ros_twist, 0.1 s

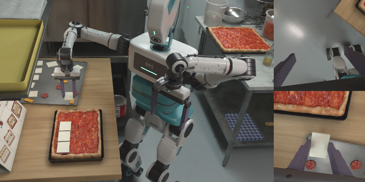R 383 -347 75, 0 -1 -100, 69 -73 0, 45. L 406 287 303, 0 0 -100, 0 -100 0, 128. Base. Camera 1241 739 1114, -65 -48 -59, -63 77 7

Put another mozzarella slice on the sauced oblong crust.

right_twist: {linear: {x: 0.163, y: 0.150, z: 0.001}, angular: {x: 0.01, y: -0.03, z: 0.08}}
right_gripper: {position: 0.044}
left_twist: {linear: {x: 0.000, y: 0.000, z: 0.000}, angular: {x: 0.00, y: 0.00, z: 0.00}}
left_gripper: {position: 0.128}
cmd_vel: {linear: {x: 0.000, y: 0.000}, angular: {z: 0.00}}
